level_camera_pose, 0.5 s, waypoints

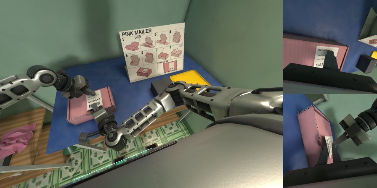R -222 406 206, -66 25 71, -11 -97 24, 14. L -261 411 292, 34 90 29, 84 -42 34, 0. Base. Head -19 55. Camera 1273, 0 82 57, 100 0 0
R445602302434525571489403524014 L435603323534590529584458534000 B500500500 E500500

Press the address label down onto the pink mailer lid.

R461596300435525571489403524038 L435603323534590528584458534000
